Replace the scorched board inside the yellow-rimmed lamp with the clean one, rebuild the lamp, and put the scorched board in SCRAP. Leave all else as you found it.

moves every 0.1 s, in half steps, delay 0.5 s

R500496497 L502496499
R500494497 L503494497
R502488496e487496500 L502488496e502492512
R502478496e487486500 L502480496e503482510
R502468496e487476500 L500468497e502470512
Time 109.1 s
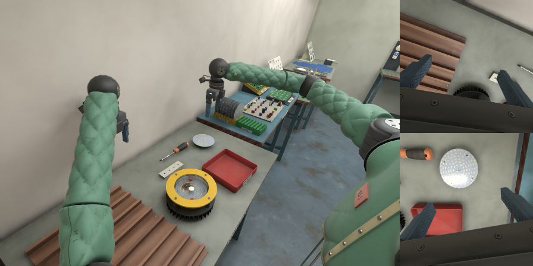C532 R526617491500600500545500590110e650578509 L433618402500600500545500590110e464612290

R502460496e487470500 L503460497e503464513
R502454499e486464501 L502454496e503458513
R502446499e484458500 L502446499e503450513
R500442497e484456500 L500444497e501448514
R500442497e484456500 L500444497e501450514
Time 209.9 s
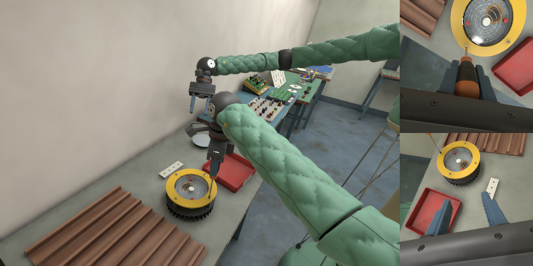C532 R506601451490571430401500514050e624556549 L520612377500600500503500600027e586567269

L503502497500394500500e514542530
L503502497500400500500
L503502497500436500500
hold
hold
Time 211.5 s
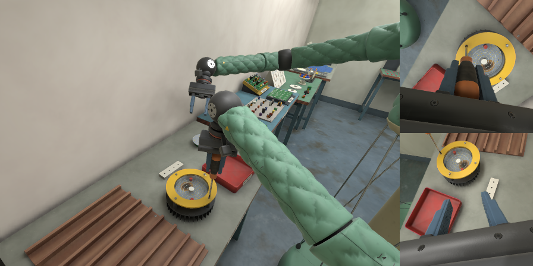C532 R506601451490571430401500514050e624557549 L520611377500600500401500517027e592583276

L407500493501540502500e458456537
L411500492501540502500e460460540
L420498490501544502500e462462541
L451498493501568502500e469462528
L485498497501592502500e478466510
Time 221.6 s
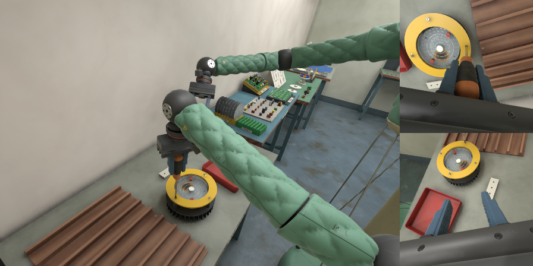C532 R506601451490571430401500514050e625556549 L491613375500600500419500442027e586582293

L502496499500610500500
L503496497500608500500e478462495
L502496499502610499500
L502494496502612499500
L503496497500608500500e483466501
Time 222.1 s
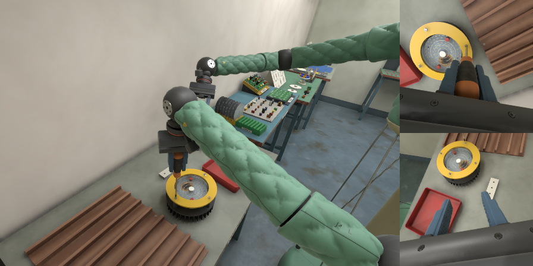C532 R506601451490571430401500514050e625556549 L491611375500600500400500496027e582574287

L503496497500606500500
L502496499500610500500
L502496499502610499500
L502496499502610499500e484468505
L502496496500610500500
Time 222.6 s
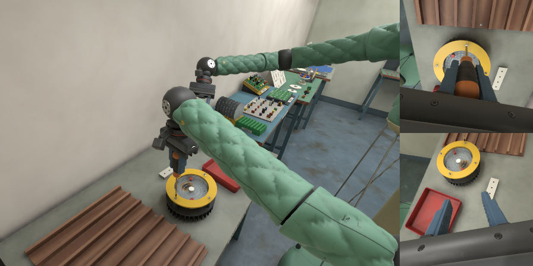C532 R506601451490571430401500514050e625557549 L491611375500600500435500576027e580567283

L502496496500608500500
L502496499500610500500
L502496499500608500500e486474511
L502496499500608500500
L503494497500610500500
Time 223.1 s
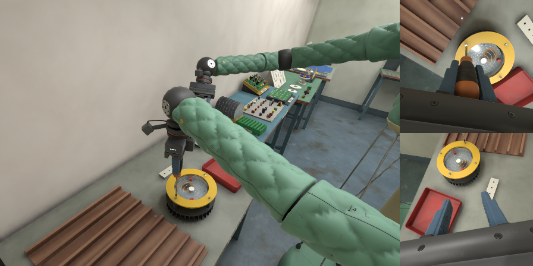C532 R506601451490571430401500514050e625556549 L491611375500600500536500593027e576557279

L503498497502610499500
L502496499502608499500e487480516
L503496497500608500500
L502496496501608502500
L503496497501602502500
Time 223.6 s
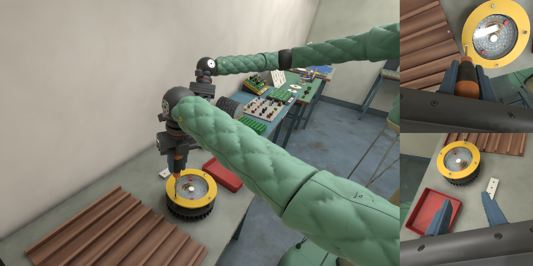C532 R506601451490571430401500514050e625556549 L491611375500600500598500521027e574551278

L502496499500564500500
L502496499500528500500
hold
L503496497
L503498497500498500500
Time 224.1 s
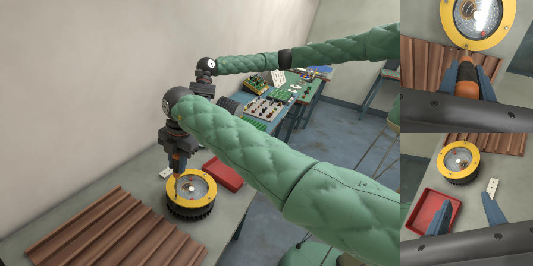C532 R506601451490571430401500514050e625556549 L491611375500600500572500431027e573546277

L503506497500496500500e494504521
L503514497500490500500e495506519
L503510497500478500500
L503502497500464500500
L503502497500436500500
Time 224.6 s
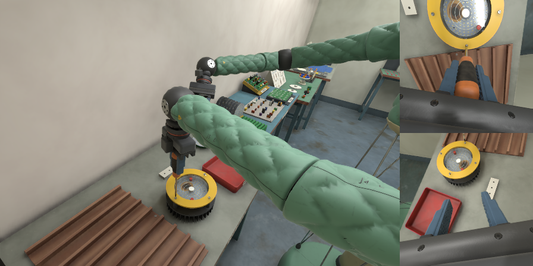C532 R506601451490571430401500514050e625556549 L491611375500600500557500418027e573545277

L503502497500410500500
L503502497500396500500
L502502496502394499500e501524520
L502502496502394499500
L503502497500394500500
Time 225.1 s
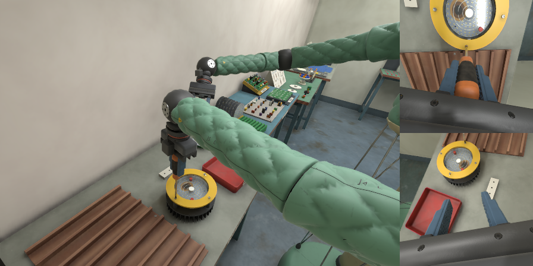C532 R507601451490571430401500514050e625556549 L491613375500600500572500431027e573547277

L504502499500394500500
L503502497500394500500e503528523
L505502496500392500500
L503502497500392500500
L503502497500394500500
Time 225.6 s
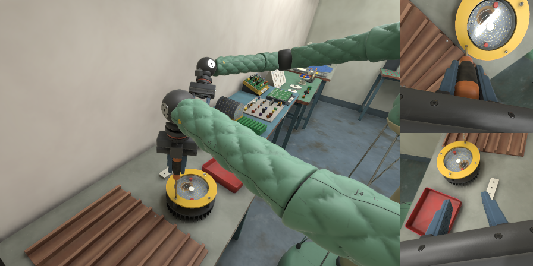C532 R506601451490571430401500514050e625557549 L491613375500600500599500517027e575553278

L504502499500394500500e503528526
L503502497500394500500
L503502497500392500500
L503502497500392500500
L503502497501392502500e507532528
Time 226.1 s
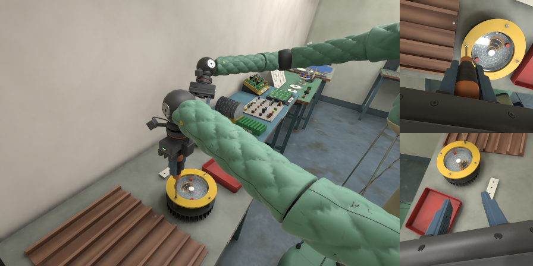C532 R506601451490571430401500514050e625557549 L491613375500600500543500590027e577560280

L503502497501392502500
L503502497502394499500
L503502497500392500500e508532535
L503502497500390500500
L503502497500392500500
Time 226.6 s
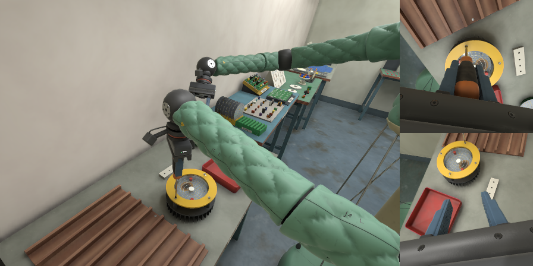C532 R506601451490571430401500514050e625557549 L491613375500600499450500587027e579567283

L503502497500392500500e509534539
L503502497503392500500
L503500497503400500500
L503492497500438500500
L503484497502488499500
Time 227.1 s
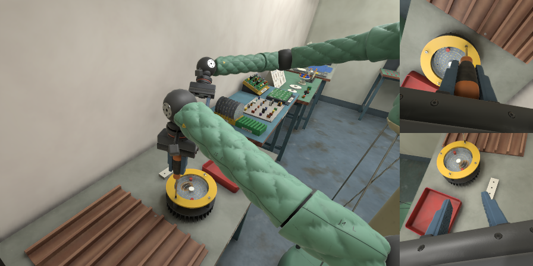C532 R506601451490571430401500514050e625556549 L491613375500600499400500510027e583576288

L503482497502544499500e482472499
L503490497500586500500e476458489
L502494496500606500500e474456487
L503496497500610500500
L502496499502608499500
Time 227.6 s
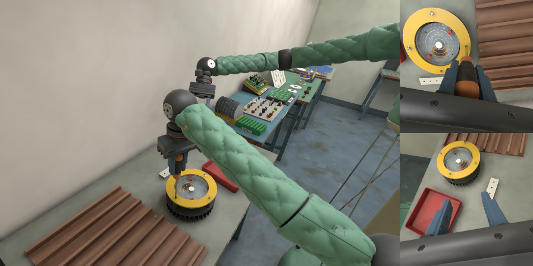C532 R506601451490571430401500514050e624556549 L491612375500600500420499440027e586582293

L502496499502610499500e479460496
L502496499500608500500
L503494497500608500500
L503496497502610499500
L503496497502608499500e482466499
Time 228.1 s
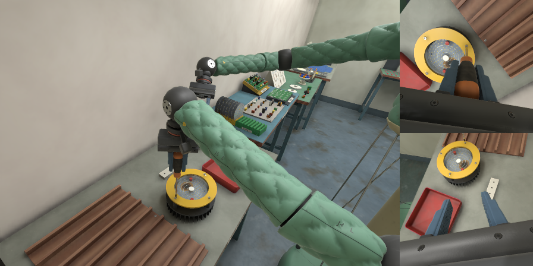C532 R506601451490571430401500514050e625556549 L491611375500600500401500516027e582573286

L503496497500606500500
L502494496500610500500
L502496499500608500500
L500496497500608500500e486472509
L503496497502610499500
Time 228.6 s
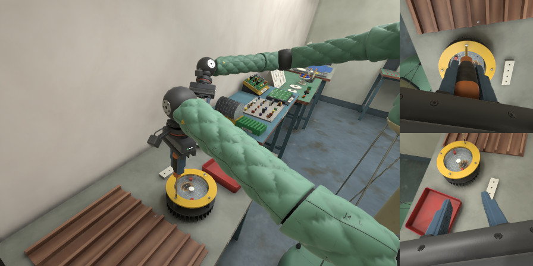C532 R506601451490571430401500514050e625556549 L491611375500600500459500591027e578564282

L502494496502610499500
L503498497500610500500e486476511
L502496499501610502500
L502494499500608500500
L503498497500608500500
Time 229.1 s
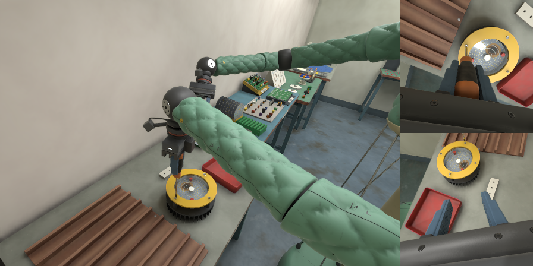C532 R506601451490571430401500514050e625556549 L491611375500600500553500585027e576556279

L502496499500610500500e486476514
L502496499500608500500
L500496497500608500500
L503496497502602499500
L503496497502564499500
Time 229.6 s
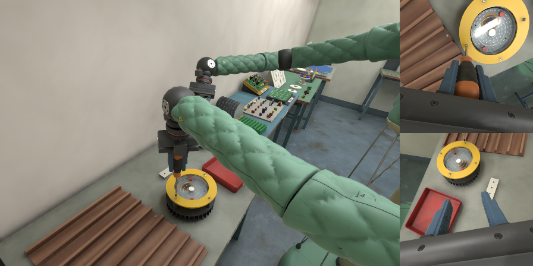C532 R506601451490571430401500514050e625556549 L491611375500600500600500502027e574550278

L503496497501528502500
hold
L502496499500500500500
hold
hold
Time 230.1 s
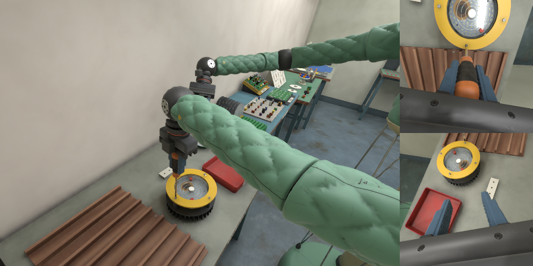C532 R506601451490571430401500514050e625556549 L491611375500600500566499425027e573545277

L503506497500496500500
L503514497500490500500
L503512497500478500500e496510521
L503504497500464500500e495506519
L503502497501436502500
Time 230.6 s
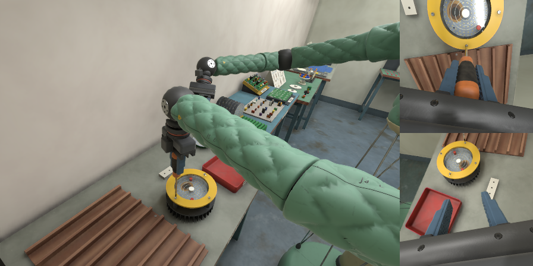C532 R506601451490571430401500514050e625556549 L491611375500600500557500418027e573545277

L503502497500410500500
L503502497500396500500
L503502497500394500500
L503502497501392502500e502528522
L503502497501392502500
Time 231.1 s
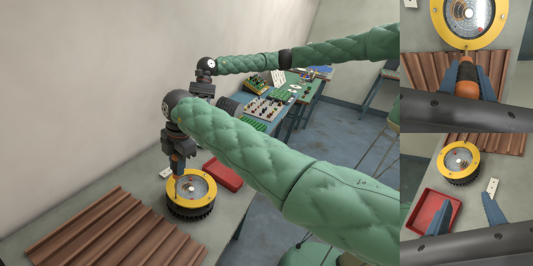C532 R507601451490571430401500514050e625556549 L491613375500600500572500431027e573547277

L503502497503394500500
L503502497502392499500e503528523
L503502497500392500500
L504502499500394500500
L504502499500392500500e505530525
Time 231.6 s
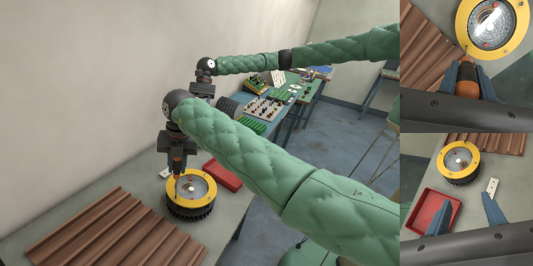C532 R506601451490571430401500514050e625556549 L491613375500600499599500516027e575553279

L503502497502392499500
L503502497503394500500
L503502497503392500500
L503502497502392499500e505530529
L503502497502394499500
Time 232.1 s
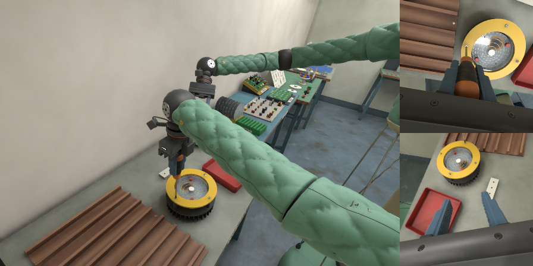C532 R506601451490571430401500514050e625556549 L491613375500600499543501590027e577559280

L504502499500394500500
L504502499500394500500e506534533
L503502500500390500500
L503502497503394500500
L503502497503394500500e508534535
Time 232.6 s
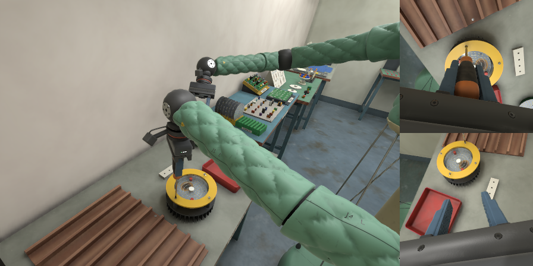C532 R506601451490571430401500514050e625556549 L491613375500600500450500587027e580567283

L503502497503394500500
L502502499502394499500
L502500499502402499500e510530541
L504492499500438500500
L503484497503488500500
